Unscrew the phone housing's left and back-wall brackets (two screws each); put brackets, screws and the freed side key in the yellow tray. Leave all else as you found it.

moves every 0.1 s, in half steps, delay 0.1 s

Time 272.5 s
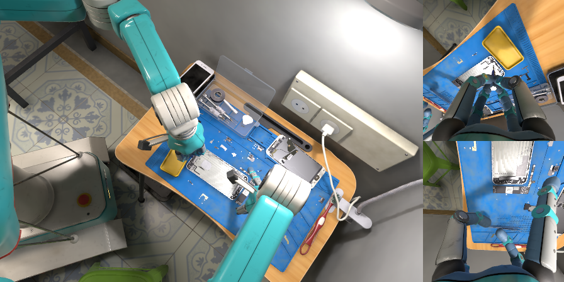C568 R534676278500600500599500517016t500485611i593500611m500514611r405500610e489616221 L493674313511599498410511542003t500508623i509500623m500491623r490500624e449620375

L497500500496460501500t500491495i485502491m499515491r516502490e500512500
L499500501491414502500t500492496i487502493m499512493r514502492
L497500503489386502500t500491495i486502492m499514492r515502491
L496498501487380504500t500490494i484502491m499516491r517502490
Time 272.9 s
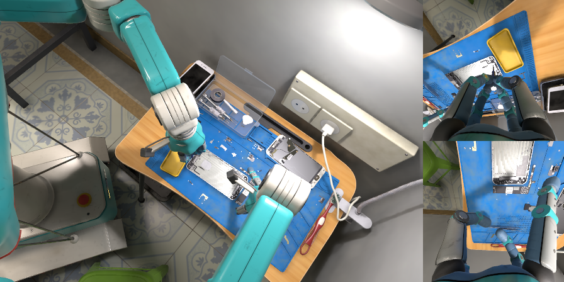C568 R534676278500600500599500517016t500485611i593500611m500514611r405500610e489616221 L493674313511599498401511513003t500508623i508500623m500492623r491500623e449622375

L496498501487378504500i483502490m499517490r518502489
L497500500488378505500i483502490m499517490r518502489
L496500498488380505500i483502490m499517490r518502489
L496498498487380504500i483502490m499517490r518502490e499518499
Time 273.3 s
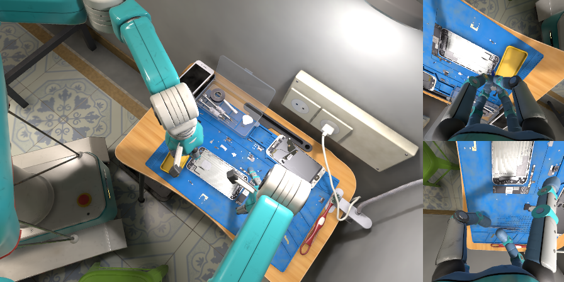C568 R534676278500600500599500517016t500485611i593500611m500514611r405500610e489616221 L493674313510599498428506431003t500508623i508500623m500492623r491500623e449623375

L496498498489380502500i483502490m499516490r518502490
L497498497489380502500i483502490m499516490r518502489
L497498497487380504500i483502490m499516490r518502489
L497498497487378504500i483502490m499516490r518502489
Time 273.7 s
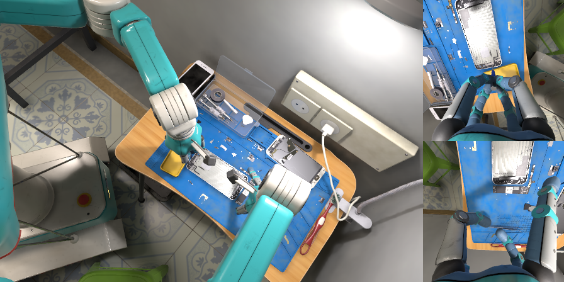C568 R534676278500600500599500517016t500485611i593500611m500514611r405500610e489616221 L492674313510599498508497400003t500508623i508500623m500492623r491500624e449626375

L499498496488378505500i483502490m499516490r518502489
L499498496488380505500i483502490m499516490r518502489e499522493
L500498497487380504500i483502490m499516490r518502489
L501498499489380502500i483502490m499516490r518502489
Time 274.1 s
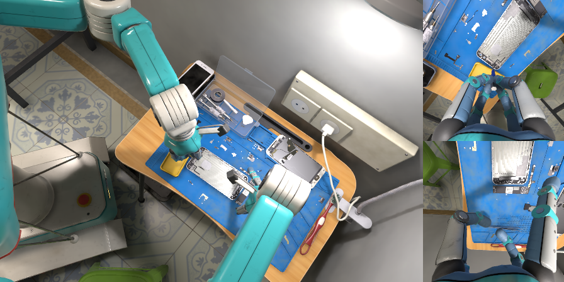C568 R534676278500600500599500517016t500485611i593500611m500514611r405500610e489616221 L492674312509600497582491444003t500508623i508500623m500492623r491500624e448629374

L501498499490380504500i483502490m499516490r518502489
L501498499488380505500i483502490m499516490r518502489
L501498499487380504500i483502490m499516490r518502489
L503498500487378504500i483502490m499516490r518502489
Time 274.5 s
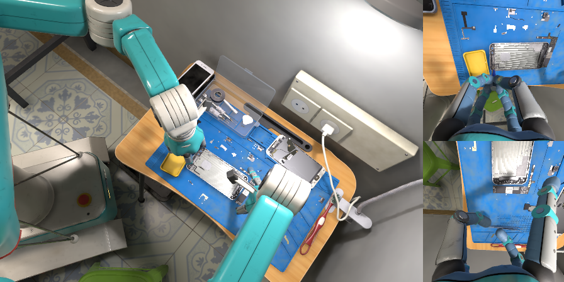C568 R534676278500600500599500517016t500485611i593500611m500514611r405500610e489616221 L492674312510599496595492529003t500508623i508500623m500492623r491500624e448632373

L501498499487378504500i483502490m499516490r518502489e495524488
L501498499490382504500i483502490m499516490r518502489
L500494500493420504500i483502490m499516490r518502489
L499486501i483502490m499516490r518502489
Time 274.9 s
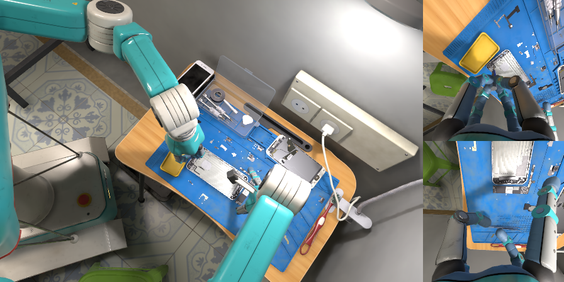C568 R534676278500600500599500517016t500485611i593500611m500514611r405500610e489616221 L493674312511599497538499592003t500508623i508500623m500492623r491500624e447636371

L497486500503532497500t500493496i488502493m499512494r514502493
L497490500509584495500i488502493m499511494r513502493
L497496500510610496500i488502493m499511494r514502492
L497498500511614498500t500492496i487502493m499513493r515502492
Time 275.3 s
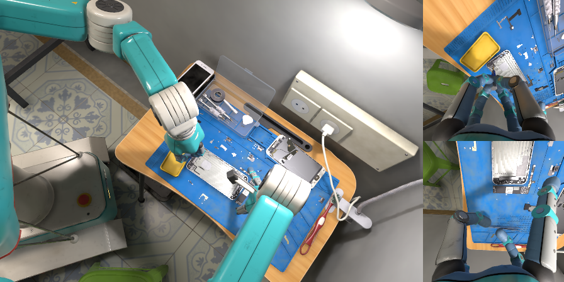C568 R534676278500600500599500517016t500485611i593500611m500514611r405500610e489616221 L493672312511599496551498586004t500508623i509500623m500491623r490500624e447635372

L496498498513614496500t500491495i485502491m499514492r516502490
L496496501512616495500t500490494i484502490m499516490r518502489
L496496501510616496500i483502490m499517490r518502489
L497496503510616496500i483502490m499517490r518502489
